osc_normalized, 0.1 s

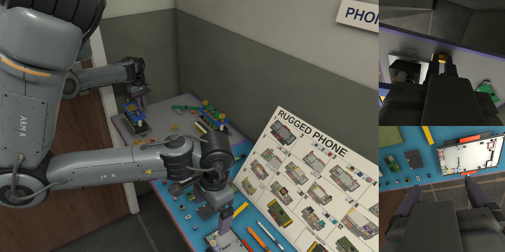R 240 -330 926, 0 0 -100, 0 -100 0, 94. L 333 385 827, 0 0 -100, 100 7 0, 15. Base. Camera 0 -640 1497, 40 69 -60, 86 -51 -2

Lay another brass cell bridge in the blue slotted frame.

[0.000, 0.000, 0.000, 0.000, 0.000, 0.000, -1.00, -0.018, -0.032, 0.124, 0.000, -0.001, -0.007, 0.76, 0.000, 0.000, 0.000]
